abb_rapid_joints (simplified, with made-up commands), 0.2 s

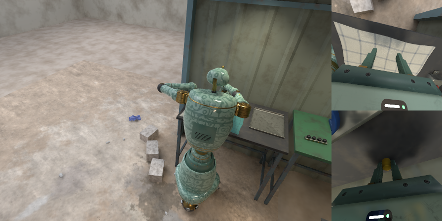R joints 91 -5 -91 27 -137 78 -147, 731 -86 20, 38 -13 -92, 30 96 -1, 23. L joints 80 59 -77 130 115 -114 11, 394 232 58, 0 0 -100, 99 -13 0, 54. Torso joints 244. Base. Camera -1245 -91 1206, 75 27 -60, 35 -94 2
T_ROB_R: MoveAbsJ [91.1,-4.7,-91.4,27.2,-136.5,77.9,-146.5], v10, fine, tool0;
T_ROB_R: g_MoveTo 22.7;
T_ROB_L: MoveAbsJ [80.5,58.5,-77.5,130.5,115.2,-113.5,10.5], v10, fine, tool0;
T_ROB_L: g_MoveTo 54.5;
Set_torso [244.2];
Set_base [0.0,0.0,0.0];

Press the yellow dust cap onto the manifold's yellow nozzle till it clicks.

T_ROB_R: MoveAbsJ [93.5,-2.7,-92.0,31.6,-136.4,81.0,-146.1], v100, fine, tool0;
T_ROB_R: g_MoveTo 13.1;
T_ROB_L: MoveAbsJ [80.5,58.5,-77.5,130.5,115.2,-113.5,10.6], v10, fine, tool0;
Set_base [0.1,-0.1,0.0];
